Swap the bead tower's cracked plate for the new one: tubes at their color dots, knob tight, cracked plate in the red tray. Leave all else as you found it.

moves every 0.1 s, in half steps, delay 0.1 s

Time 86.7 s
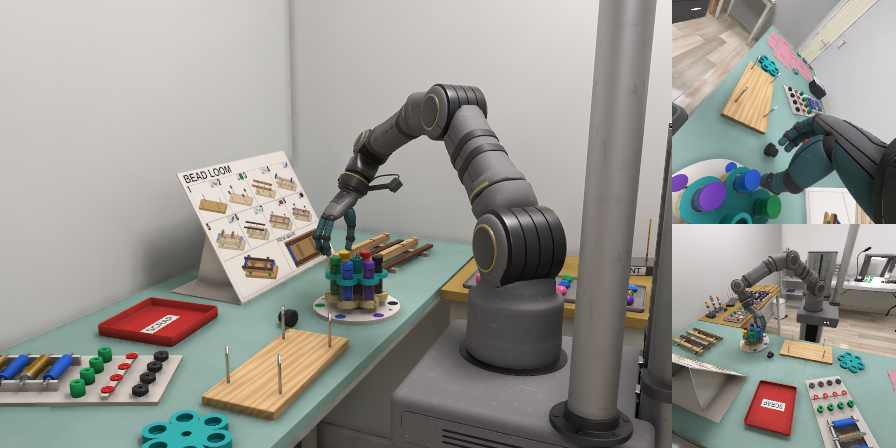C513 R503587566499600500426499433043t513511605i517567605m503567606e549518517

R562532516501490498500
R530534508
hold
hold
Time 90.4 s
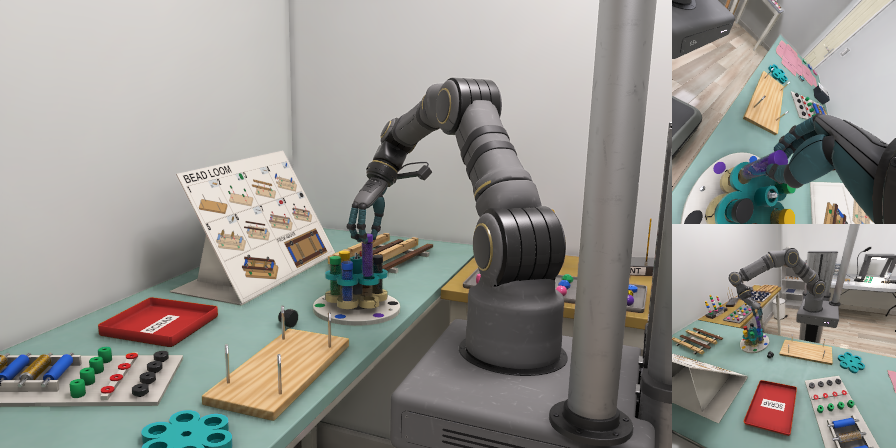C513 R515581567500600501427500432017t513524604i518553605m503554605e553514515

R441544405499542502500t501511497
R457584433500542500500t501509498i499492498m500496499
R476604461500544500500i499493498m500497499
R489604483500544500500t501509498
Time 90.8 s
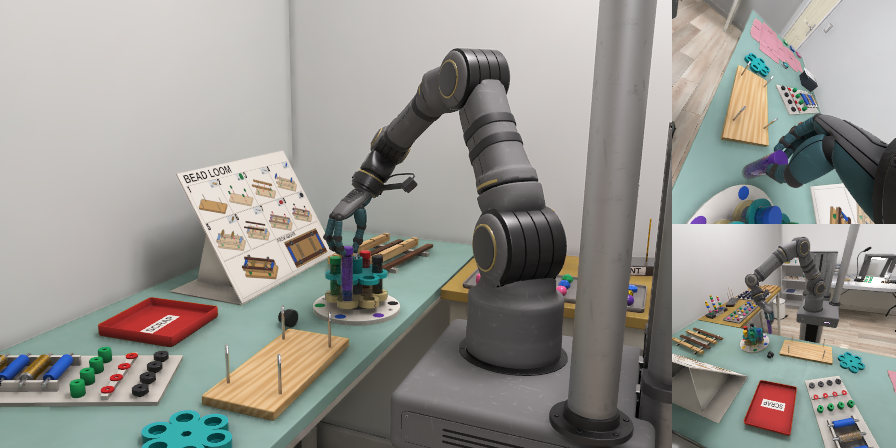C513 R505586552500600500413500451016t513524604i518552605m503554605e552504502

R497584494500536500500t501508498i500494498m501498499
R500558500500522500500t501507499i500495499
R500532500t501506499i500496499m500499500
Rt501505499
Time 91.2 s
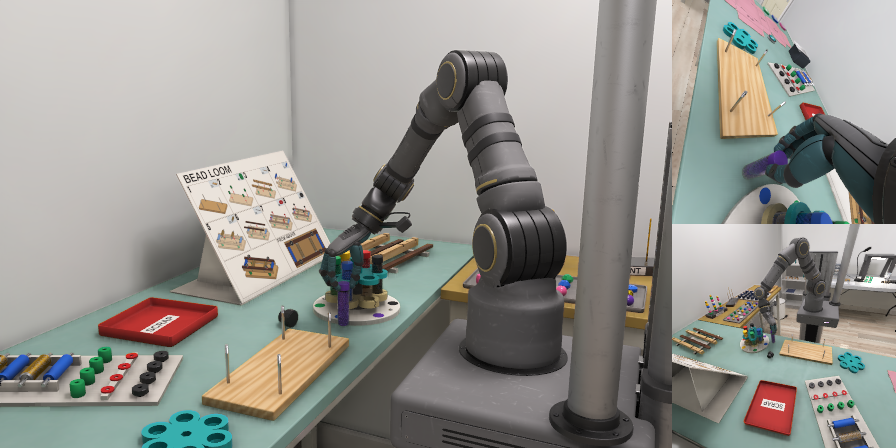C513 R504602549500600500404500471017t513523604i518552605m504554605e552505504

R500504500t501504499i499497499m500499500
Rt501503499
Ri500498499
Rt501502500
